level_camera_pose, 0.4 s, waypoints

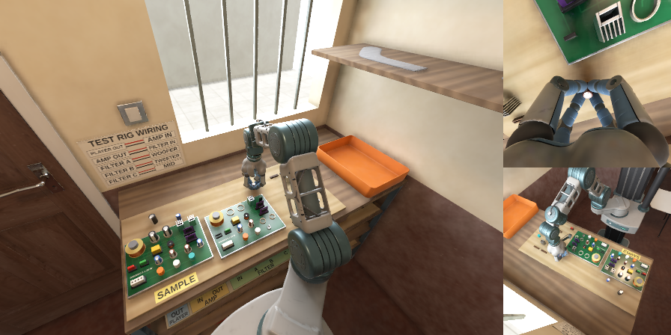R 11 673 655, 0 100 0, -77 0 64, 12, tips 0 -13 158, 14 0 157, 0 18 157, -17 0 157. Base. Camera 713, 0 65 76, 100 0 0
R503668414500600500423500564012t500500500i500500500m500500500r500500500 B500500500

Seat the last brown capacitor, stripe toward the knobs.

R504654407500600500424500565000t500522484i466500475m500465475r533500476
